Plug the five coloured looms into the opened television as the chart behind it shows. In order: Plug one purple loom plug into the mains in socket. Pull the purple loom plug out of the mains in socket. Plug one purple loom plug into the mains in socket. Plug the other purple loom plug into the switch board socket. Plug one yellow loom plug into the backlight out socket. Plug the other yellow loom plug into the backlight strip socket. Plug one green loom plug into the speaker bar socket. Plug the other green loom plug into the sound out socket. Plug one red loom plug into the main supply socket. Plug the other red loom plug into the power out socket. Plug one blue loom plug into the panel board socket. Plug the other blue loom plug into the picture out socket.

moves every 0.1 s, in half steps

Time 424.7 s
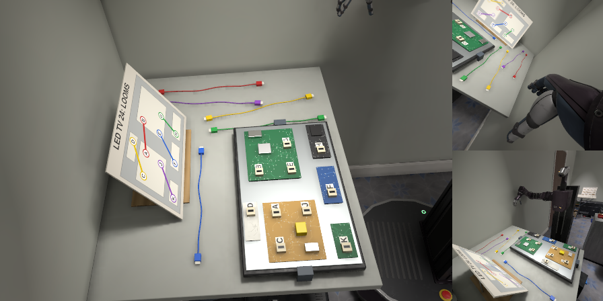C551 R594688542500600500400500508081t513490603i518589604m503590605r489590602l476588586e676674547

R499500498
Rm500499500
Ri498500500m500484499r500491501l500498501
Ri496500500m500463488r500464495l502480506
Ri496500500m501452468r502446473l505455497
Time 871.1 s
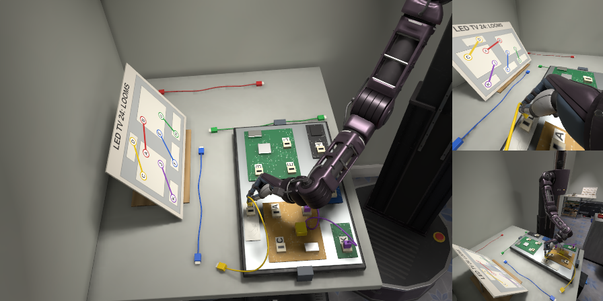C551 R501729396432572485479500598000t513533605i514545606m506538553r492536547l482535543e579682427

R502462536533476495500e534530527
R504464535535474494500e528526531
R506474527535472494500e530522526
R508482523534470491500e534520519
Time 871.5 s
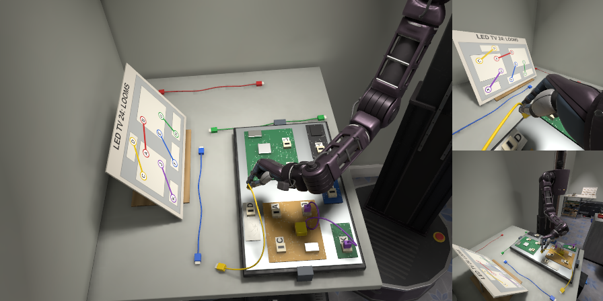C551 R502723403438578491460478589000t513533605i514545606m506538553r492536547l482535543e586688433

R509492517533468489500e532518518
R510498516531468486500e522516525
R509506513530468484500
R507510512529468481500
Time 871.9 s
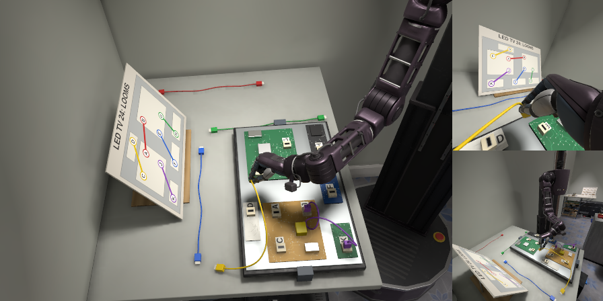C551 R504723406448585496438466571000t513533605i514545606m506538553r492536547l482535543e591691437

R503512509527470479500
R502512509526474475500
R500512508527476473500
R500514508528476471500
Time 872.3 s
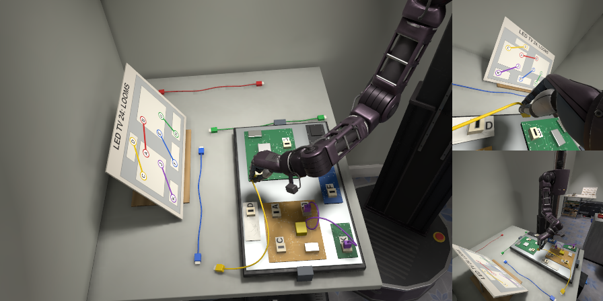C551 R504726409464593505421467551000t513533605i514545606m506538553r492536547l482535543e589692441

R498514506528476471500
R496516505528476471500
R496516501530476471500
R498520499531478472500
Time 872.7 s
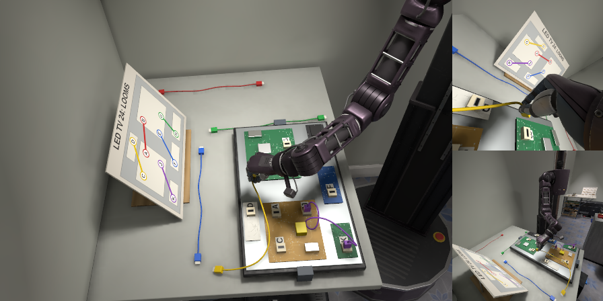C551 R503730410482596521408476530000t513533605i514545606m506538553r492536547l482535543e584690441

R499520498531476474500
R499522496530476476500
R500524494530476476500
R500526494532476478500
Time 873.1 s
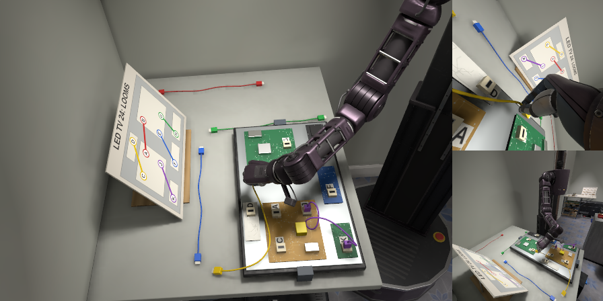C551 R503735410494591540401489510000t513533605i514545606m506538553r492536547l482535543e578687438

R500528492529478480500
R502530492524482482500
R502530492516488488500
R504530495508492494500
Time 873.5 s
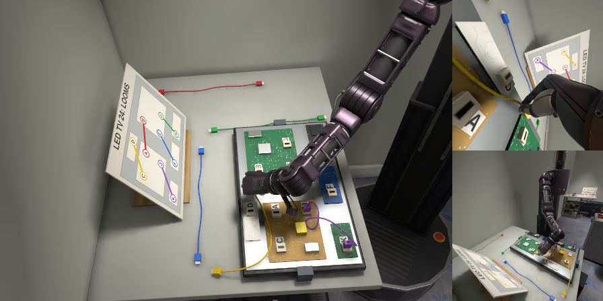C551 R503742408498584554400499497000t513533605i514545606m506538553r492536547l482535543e574682432

R502528494
R501526496
R503518497500500500500
R502510499
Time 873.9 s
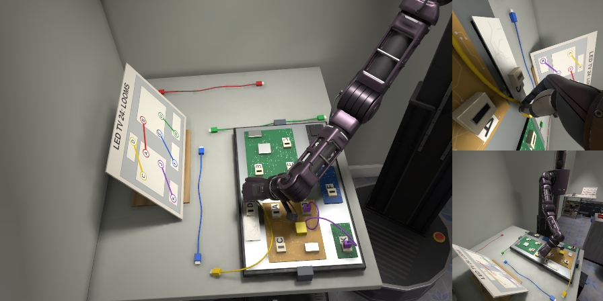C551 R503746408498584554400500496000t513533605i514545606m506538553r492536547l482535543e571678428

R502504499
hold
hold
hold
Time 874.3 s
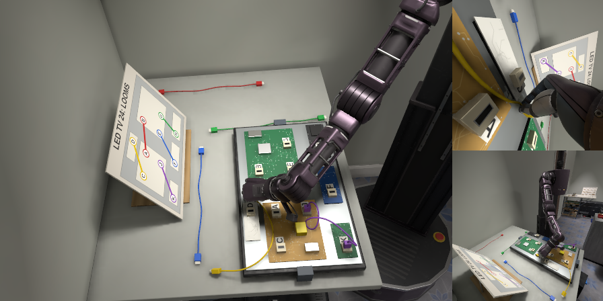C551 R503747408498584554400500496000t513533605i514545606m506538553r492536547l482535543e571677428

hold
hold
hold
hold
hold
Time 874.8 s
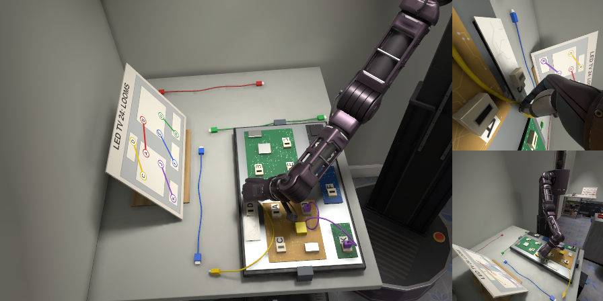C551 R503747408498584554400500496000t513533605i514545606m506538553r492536547l482535543e571677428

Rt501519492i503481492r500500501
Rt500506497i501495497m500499504r500498502l500500502
Rt500490499i499510499m499501506r500498504l501498506
Rt499485499i498516499m499499508r500498507
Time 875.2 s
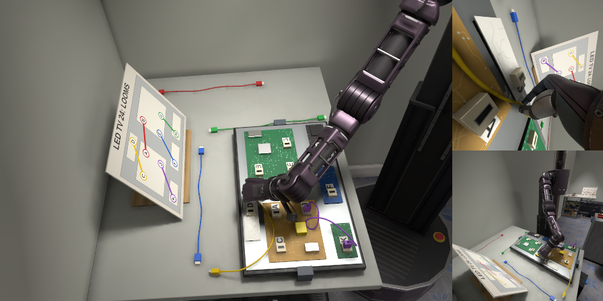C551 R503747408498584554400500496000t513530604i514548605m505537557r492534550l482533546e571677428

Rt500482499i499517499m500498504l500499503
Rt500489500i499511500m500499503l500500501
Rt500496500i500503500m500500502l500500502
Rr500500501l500500501
Rt500501500l500500502
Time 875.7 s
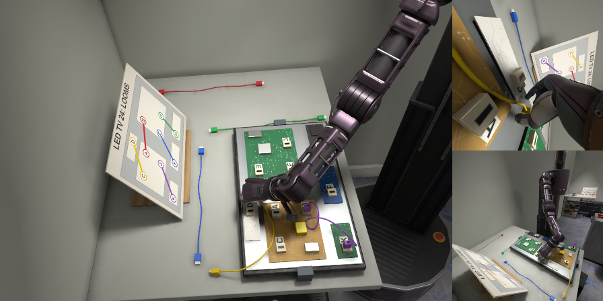C551 R503747408498584554400500496020t513517604i513561605m505536562r492534555l482533550e571677428

Rl500500501
R502496501
R504492501
R503482503
R503470505
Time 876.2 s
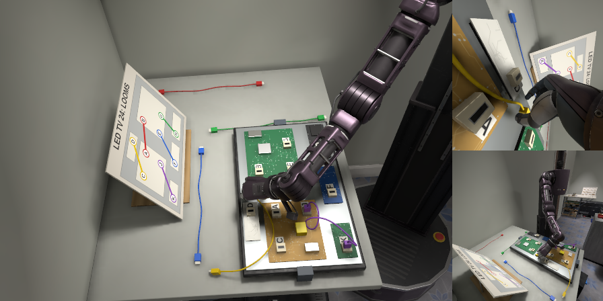C551 R503745408498584554400500496019t513517604i513561605m505536562r492534555l482533550e572679429

R502464509e508520530
R503460511
R503466509
R502476507
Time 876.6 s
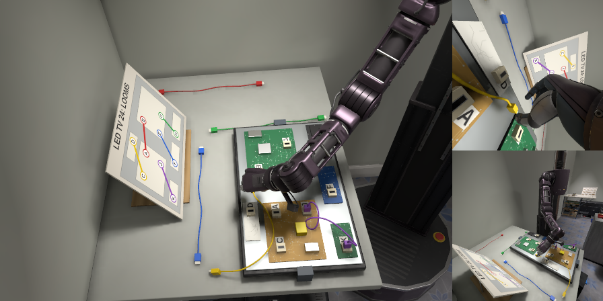C551 R503738410498584554400500496019t513517604i513561605m505536562r492534555l482533550e574683435

R501486504
R501492502
hold
hold
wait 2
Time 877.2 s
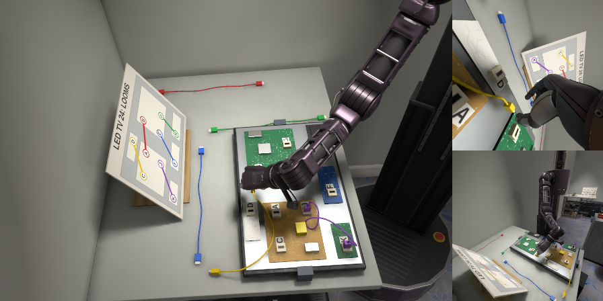C551 R503736410498584554400500496019t513517604i513561605m505536562r492534555l482533550e574683436

R501500498501498498500t500504500i500496500
R501504496498498493500
R500508494496494484500t500504500i500496500
R498510493496492478500t500504500i500496500
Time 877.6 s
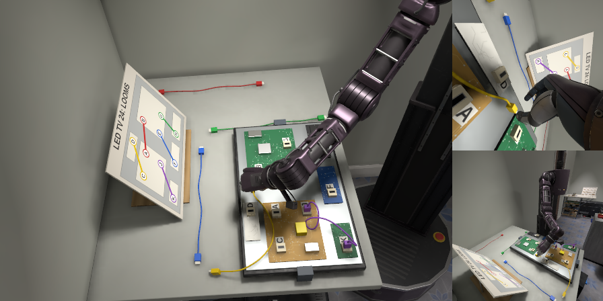C551 R503738409503585553401508493013t513521604i513558605m505536562r492533555l482533550e573682435

R496514493496490472500i500496500
R497520491495488469500t500503500i500496500
R500524494494490471500t499500500i499500500
R502522499496492480500t500505499i500495499m500500499r500500499l500500499
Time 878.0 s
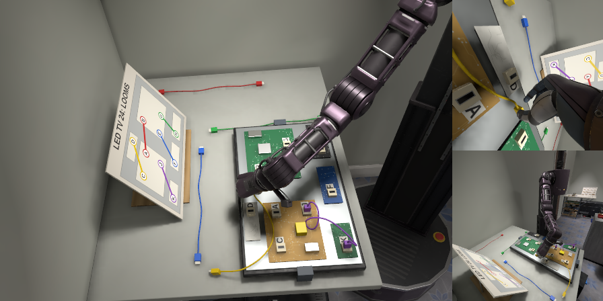C551 R503742408516584551405527486009t513524604i513555605m505536562r492533555l482533550e567677431

R503520503497496489500t500502500i500498500m500501500r499500500l501500500
R505518506498498493500t501504499i501495499
R505512504t500500501i500500501m500500501r500500501l500500501
R503506503t500505499i500495499m500499500r500501500l500500499
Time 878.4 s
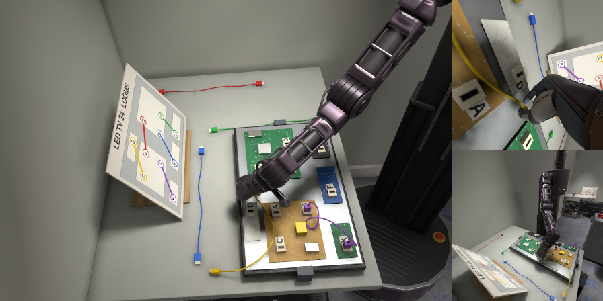C551 R503746409519584550406531484005t513527604i513551605m505537562r492533555l482533550e565674430

Rt499498501i499502501l500500499
Rt500499500l501500500
Rl500500501
R504500501m500501500
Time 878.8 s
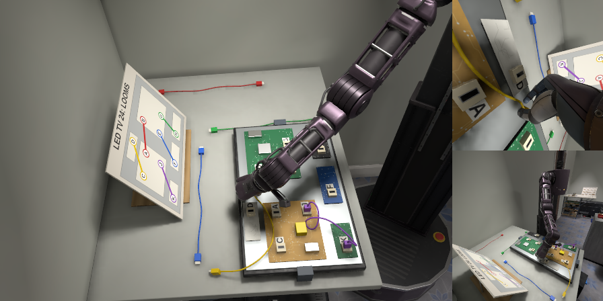C551 R503746409519584550406531484005t513526604i513552606m505536562r491534555l482533550e565674430

Rr500499500
hold
R502498501
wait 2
R502496501t500504501i501494500
hold
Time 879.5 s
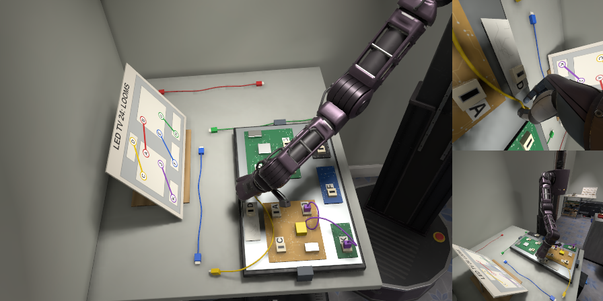C551 R503746409519584550406531484005t513527604i513552606m505537562r492533555l482533550e565674430

Rt500504500i501493500
Rt500506499i501493499
Rt500506499
Ri501494498
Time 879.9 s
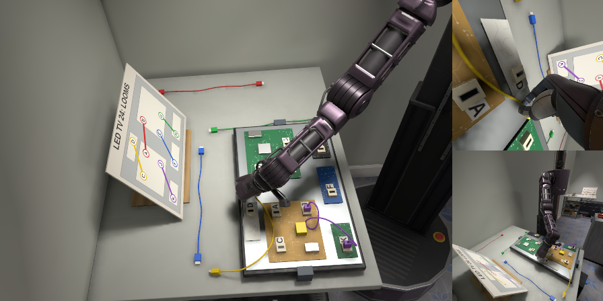C551 R503746409519584550406531484000t513531605i514545606m505537562r492533555l482533550e565674430

Rt500505500
Rt500506500i501494498
Rt500505498l500500499
Rt501512495i502485495m500500498r500501498l500500498
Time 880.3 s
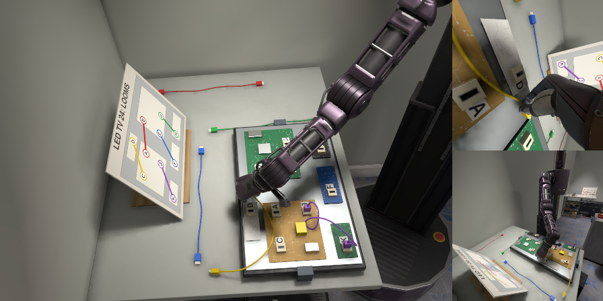C551 R503746409519584550406531484000t513534605i514547606m505537562r492533555l482533550e565674430

Rt502519492i504478491m500500497r500500497l501500498
Rt502521491i504478490l501500498
Rm500500497r500500498l501501498
Rr500500498
Rm500500497r500500498l500500498
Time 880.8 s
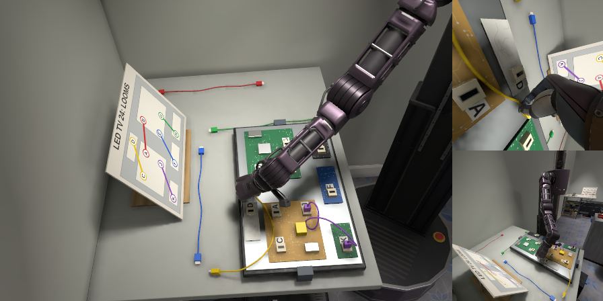C551 R503746409519584550406531484000t513532605i514544606m505537557r492534551l482533546e565674430

Rr500500498l500500498
Rm500500498r500500498
R504494501m500500498r500500498l500501498
R504486501m500500498r500501498
R499476496500500506500m500500498l500501498
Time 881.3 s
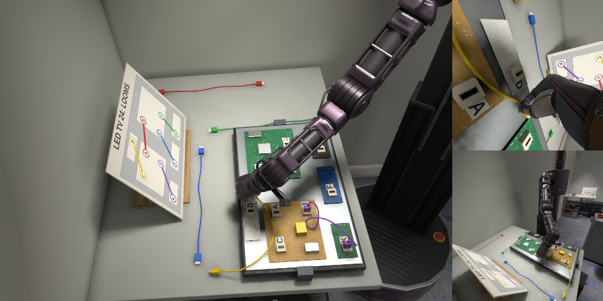C551 R503745409519584550406531484000t513532605i514544606m505537555r492534549l482534544e565676431

R491466487500500513500m500501498
R482460478499500523500r500501499
R470460468498502533500
R464462460494502540500
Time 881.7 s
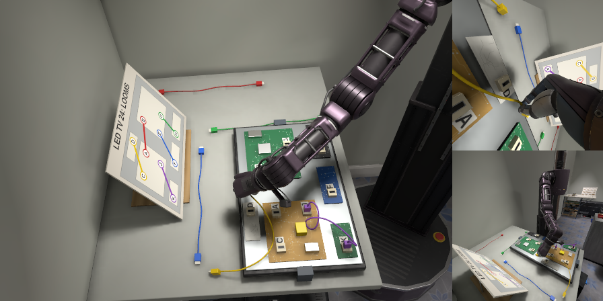C551 R499738405507586550403516484000t513532605i514544606m505538553r492535548l482535543e567676431

R461464455489502543500r500501499
R464466454485504543500
R468468453478504544500
R476470455473506540500
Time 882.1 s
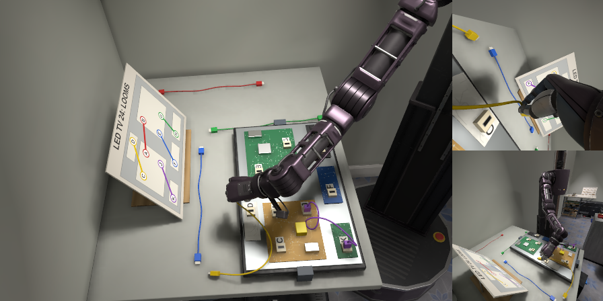C551 R490731395481589541402485487000t513532605i514544606m505538553r492536547l482535543e567674427

R483474459468508536500
R488476463467512534500
R493478469465516533500
R497476476467518532500
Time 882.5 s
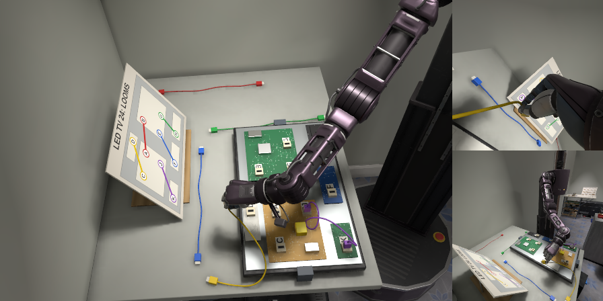C551 R486726386461589522408460502000t513532605i514544606m505538553r492536547l482535543e568673424

R499476483467518532500
R498474491467518532500
R498476501467520532500
R499478510466518529500
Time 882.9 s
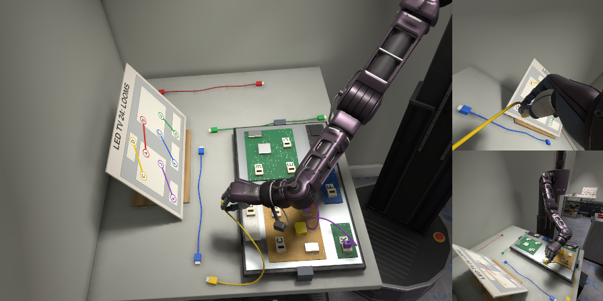C551 R484721384444582509421444524000t513532605i514544606m505538553r492536547l482535543e569673423

R502482520465518527500
R509490526462518522500
R515498527458516514500
R522506525456516508500
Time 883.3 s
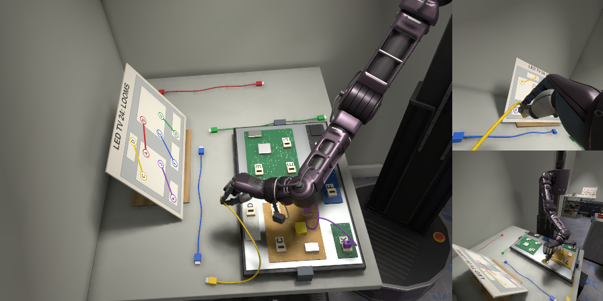C551 R485719387432574495434443549000t513532605i514544606m505538553r492536547l482535543e571678428

R527512523455518503500
R530518517456520499500
R533522516457522497500
R533524514457522496500
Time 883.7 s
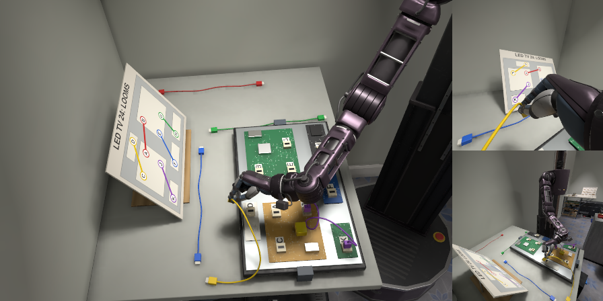C551 R490723391431570482443462573000t513532605i514544606m505538553r492536547l482535543e576683432

R534524510457524496500
R534524510460524494500
R537526509462524495500
R533528508464522495500
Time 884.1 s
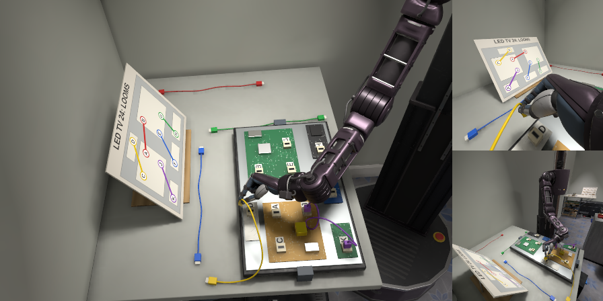C551 R497728393429566473456488589000t513532605i514544606m505538553r492536547l482535543e582686432

R527526506472518496500
R517522505480512496500
R511516503490508497500
R506510500496504499500
